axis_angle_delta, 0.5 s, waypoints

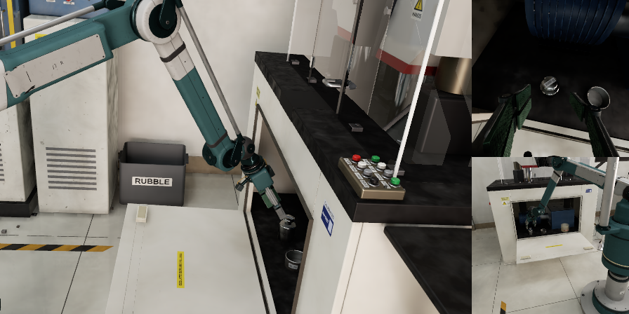R 961 607 132, 54 9 -84, 17 -99 0, 92. Camera 547 -932 1035, 14 90 -41, 99 -10 10

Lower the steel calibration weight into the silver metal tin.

position: 5.5 1.0 -7.2; rotation: 0.52 -0.84 0.17 0.9
